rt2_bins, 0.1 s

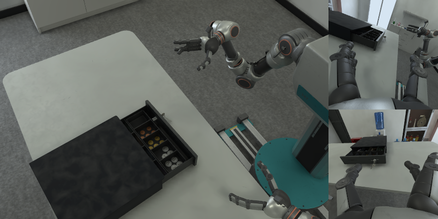R 447 -453 179, 97 19 -13, 19 -98 1, 103, tips 0 -62 145, 23 100 132, 0 59 147, -23 100 132. L 557 94 126, 27 -96 -7, -93 -28 24, 126, tips 0 76 145, 23 -74 147, 0 -74 147, -23 -74 147. Camera 1015 358 1123, -29 -53 -80, -87 49 -1

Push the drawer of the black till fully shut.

0 139 137 116 128 134 123 79 128 129 128 128 128 128 128 125 128 128 128 128 128 128 128 128 128 128 0 128 128 128 128 128 128 128 128 128 128 128 128
